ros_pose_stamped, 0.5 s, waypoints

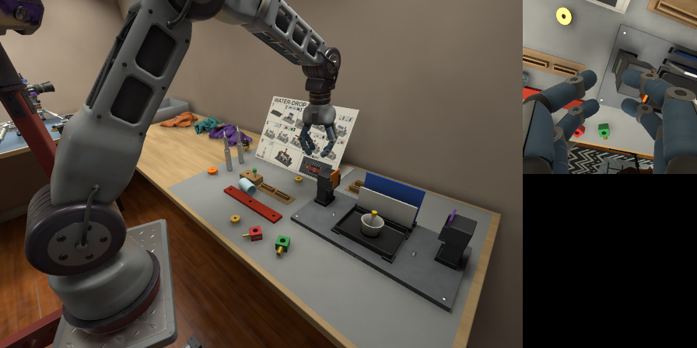R 897 173 959, 3 -1 -100, 66 -75 2, 26, tips 18 -21 146, 18 21 147, -18 21 147, -18 -21 146. Base. Camera 489 -401 1291, 30 80 -52, 92 -38 -6
pose: {position: {x: 0.8967, y: 0.1729, z: 0.9586}, orientation: {x: 0.936, y: 0.353, z: 0.012, w: 0.008}}
gripper: {position: 0.0256}
thumb: {thumb_x: 0.0185, thumb_y: -0.0207, thumb_z: 0.1462}
index: {index_x: 0.0184, index_y: 0.0209, index_z: 0.1468}
middle: {middle_x: -0.0184, middle_y: 0.0207, middle_z: 0.1465}
ring: {ring_x: -0.0184, ring_y: -0.0206, ring_z: 0.1465}
base: {forward: 0.0000, left: 0.0000, turn_left: 0.000}

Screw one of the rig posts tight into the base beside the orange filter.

pose: {position: {x: 0.8404, y: 0.3256, z: 0.9786}, orientation: {x: 0.765, y: 0.644, z: 0.006, w: 0.006}}
gripper: {position: 0.0263}
thumb: {thumb_x: 0.0185, thumb_y: -0.0209, thumb_z: 0.1462}
index: {index_x: 0.0184, index_y: 0.0211, index_z: 0.1468}
middle: {middle_x: -0.0184, middle_y: 0.0209, middle_z: 0.1465}
ring: {ring_x: -0.0184, ring_y: -0.0210, ring_z: 0.1464}
base: {forward: 0.0003, left: 0.0001, turn_left: 0.000}
